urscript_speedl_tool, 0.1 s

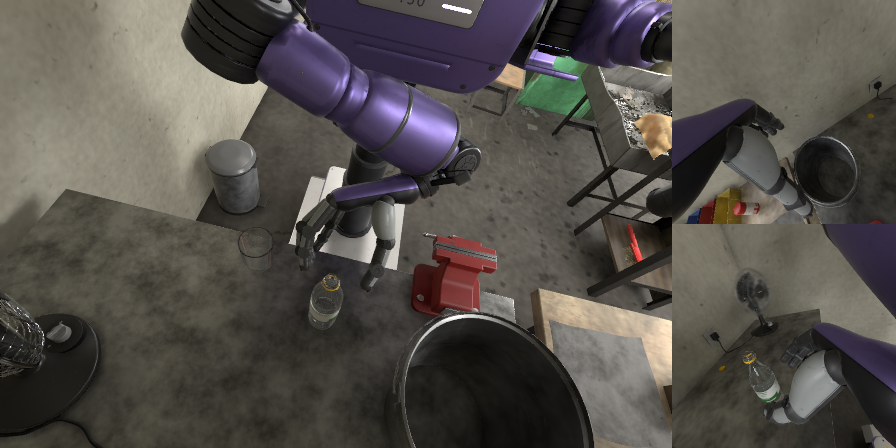R 79 642 305, -24 63 -74, -96 -2 29, 106, tips 26 16 218, 37 148 219, 7 148 219, -22 149 213, -46 146 194. L 315 208 89, 0 100 0, 20 0 98, 168, tips 26 19 216, 37 -182 218, 7 -183 219, -22 -184 213, -49 -181 180. Camera 773, 10 83 54, 99 -12 0

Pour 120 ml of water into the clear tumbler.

speedl(in_tool([-0.011, -0.002, 0.007, 0.00, 0.00, 0.00]), a=5) # right
rq_move(94) # right
set_thumb([0.000, 0.000, 0.000]) # right
set_index([0.000, 0.000, 0.000]) # right
set_middle([0.000, 0.000, 0.000]) # right
set_ring([0.000, 0.000, 0.000]) # right
set_little([0.000, 0.000, 0.000]) # right
speedl(in_tool([0.000, 0.000, 0.000, 0.00, 0.00, 0.00]), a=5) # left
rq_move(0) # left
set_thumb([0.000, 0.000, 0.000]) # left
set_index([0.000, 0.000, 0.000]) # left
set_middle([0.000, 0.000, 0.000]) # left
set_ring([0.000, 0.000, 0.000]) # left
set_little([0.000, 0.000, 0.000]) # left
